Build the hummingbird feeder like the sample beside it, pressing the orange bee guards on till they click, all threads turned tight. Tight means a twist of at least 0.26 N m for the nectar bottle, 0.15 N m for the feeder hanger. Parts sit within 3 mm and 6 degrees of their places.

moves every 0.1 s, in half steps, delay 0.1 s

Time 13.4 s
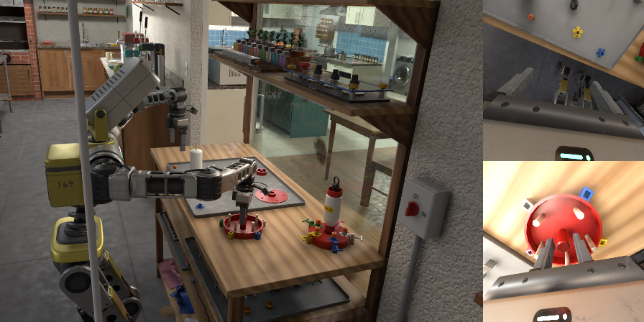C520 R514693602500600500482500402036e483629537 L441645670500600500549500413110e384611709

hold
R500462500
R499422501
R493396501
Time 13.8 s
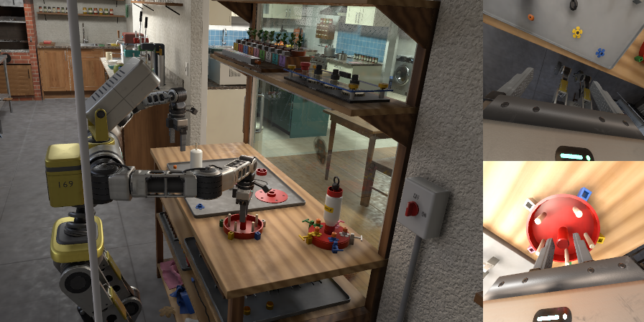C520 R514688602500600500482500402036e483628537 L442645670500600500549500413110e384611709

R482398492
R463430456
R448470415
R452496387e482490376
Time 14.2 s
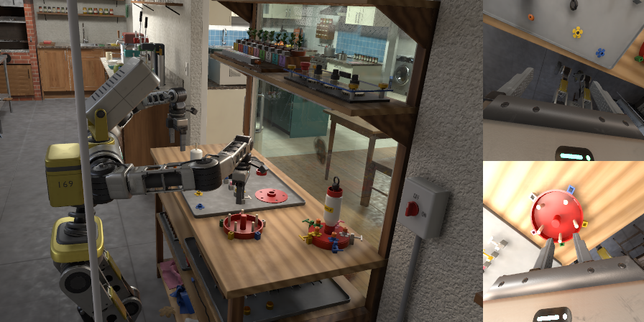C520 R506670593501600500482500402036e482618525 L441645670500600500549500413110e384611709

R462504375
R467506374
R467508374
R464510374
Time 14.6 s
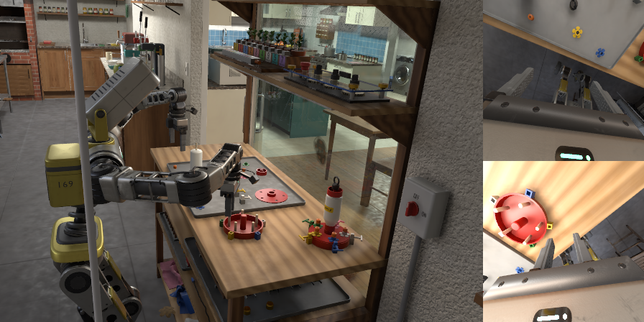C520 R499671567501600500482501402036e474619498 L441645670500600500549500413110e384611709

R460512375
R457514377
R454516380
R446520384
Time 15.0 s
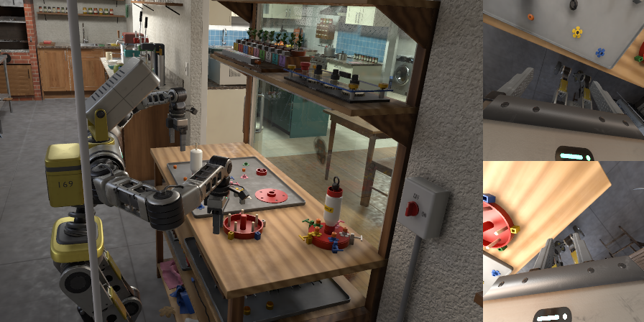C520 R489674541500600501482501402036e457624476 L441645670500600500549500413110e384611709

R445524391
R453528416
R466530442
R482520471
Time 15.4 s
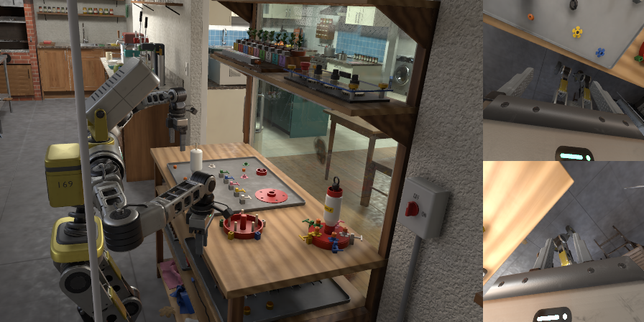C520 R479679522500600500482501402036e437629464 L441645670500600500549500413110e384611709

hold
hold
hold
B500500498
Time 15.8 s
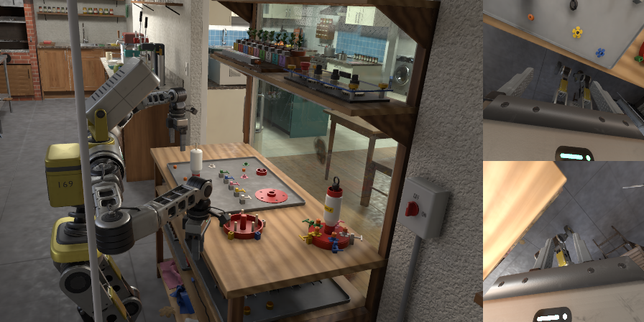C520 R479680521500600500482500402036e436630463 L441645670500600500549500413110e384611709

B500500494
B500500487
B500500480
B500500473
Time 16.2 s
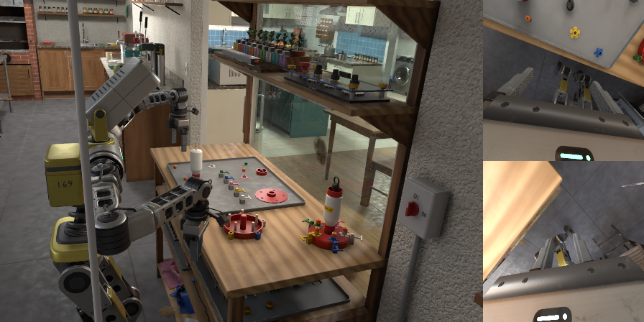C520 R477680518500600500479500402036e432630461 L445645667500600500546500411110e389611709

R500500497 L501500499 B500500466
B500500460
B500500454
B500500448
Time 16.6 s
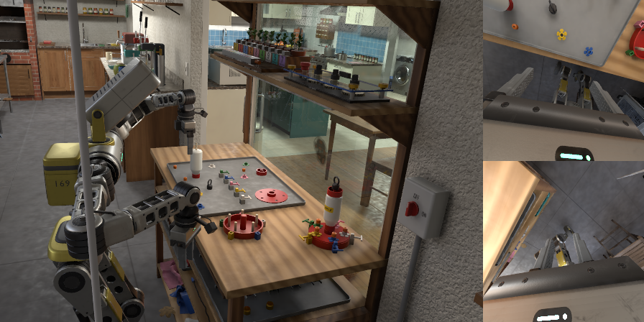C520 R470680508500600500469500405036e421630457 L453645660500600500537500407110e399611707

B500500442
B500500437
B500500433
B500500429
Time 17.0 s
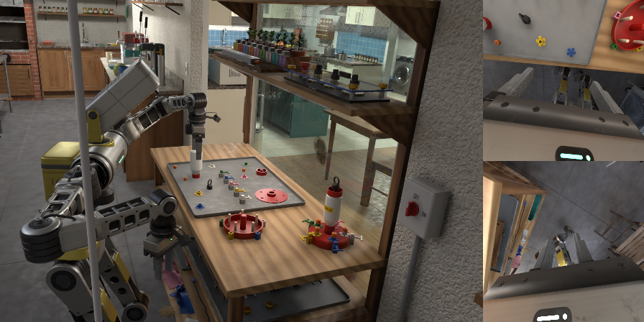C520 R453680491500600500451500413036e393630451 L467645644500600500518500402110e426611700

R499500499 B500500425
L500498497 B500500422
B500500419
L500500500 B500500417
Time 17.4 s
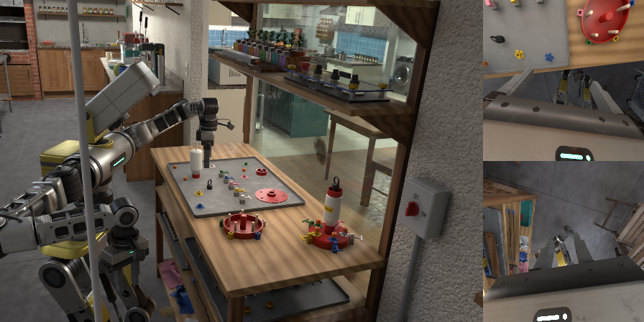C520 R430680476500600500432500427036e363630451 L479645621500600500495500400110e453611685

B500500415
B500500415
B500500414
B500500414
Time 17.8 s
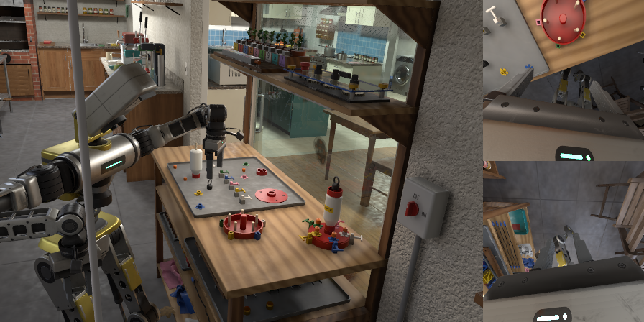C520 R402680466500600500416500446036e330630460 L486645595500600500470500405110e476611663

B500500415
B500500417
B500500419
B500500421
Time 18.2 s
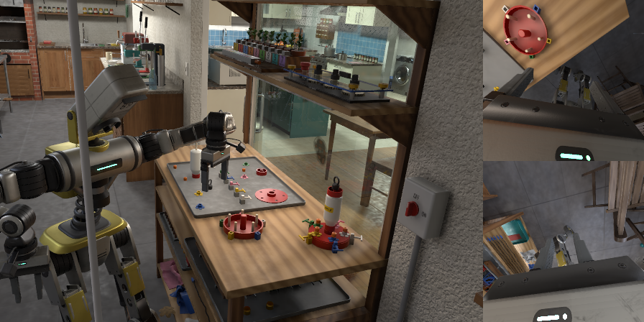C520 R373680464500600500405500469036e302630475 L486645567500600500447500415110e494611636

B500500424
B500500428
B500500432
R501500501 B500500436
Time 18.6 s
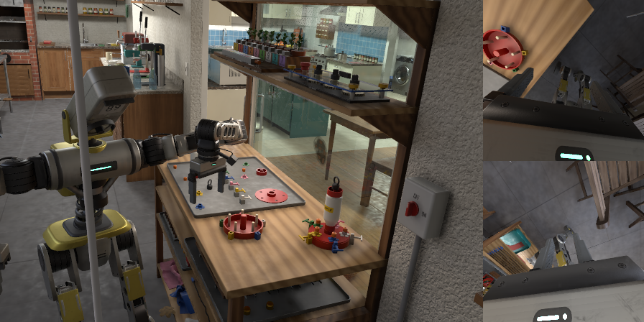C520 R348680468500600500400500490036e280630495 L481645544500600500430500429110e503611610

B500500441
B500500447
B500500453
B500500459
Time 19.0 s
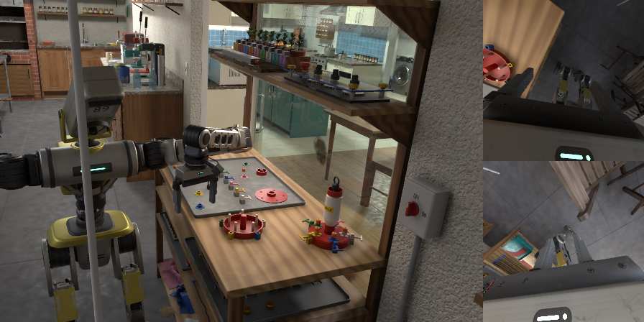C520 R332680474500600500400500505036e270630508 L474645530500600500420500440110e506611594

B500500465
R501500499 L501500501 B500500471
B500500478
B500500485
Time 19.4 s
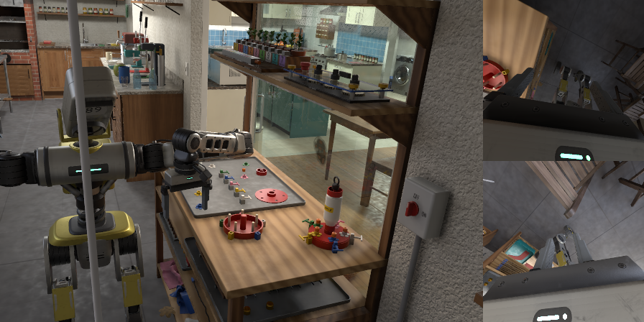C520 R321680480500600500401500516036e262630521 L468645520500600500414500449110e506611578

L501500501 B500500492
B496500498
B484500500
R501500501 B468500500
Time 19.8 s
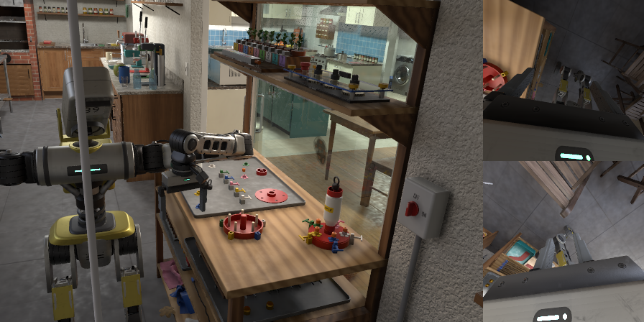C520 R319680482500600500401500517036e260630525 L467646521500600500414500450110e505611579

B455500500
B452500500
B458500500
B472500500
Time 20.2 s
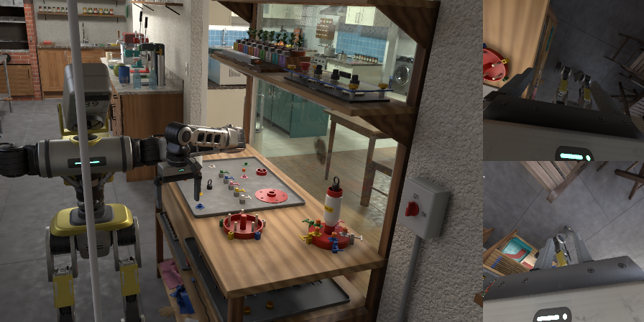C520 R312680501500600500401500517036e254630543 L460645540500600500413500450110e499611597

B488500501
B499500506
B503500514
B502500523
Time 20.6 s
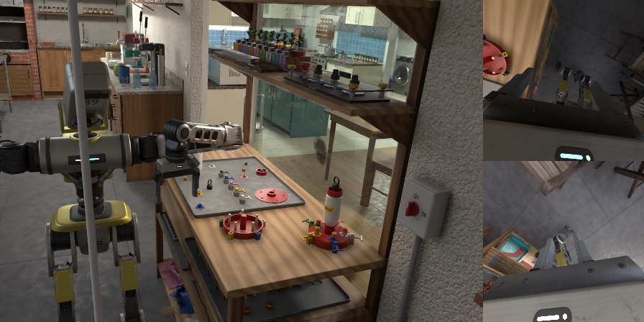C520 R313680502500600500401500515036e254630543 L460645543500600500415500448110e498611602

B500500532
B499500541
R501500499 L501500501 B499500550
B500500557
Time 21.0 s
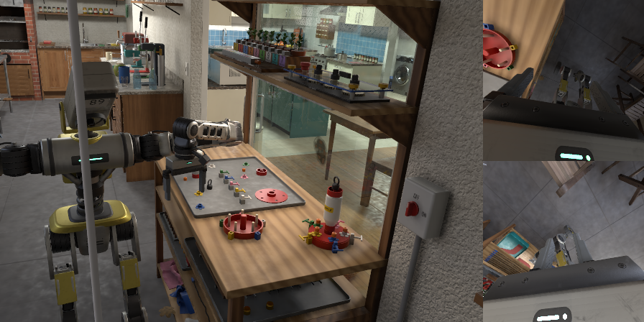C520 R325680496500600500400500503036e262630530 L467645555500600500421500438110e497611617

B500500563
B500500569
B500500574
L500500503 B500500577
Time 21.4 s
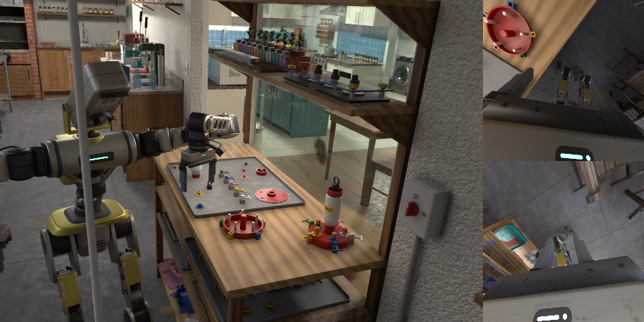C520 R348680489500600500401500483036e279629510 L475645575500600500435500424110e492611642

B500500580
B500500582
B500500583
B500500582
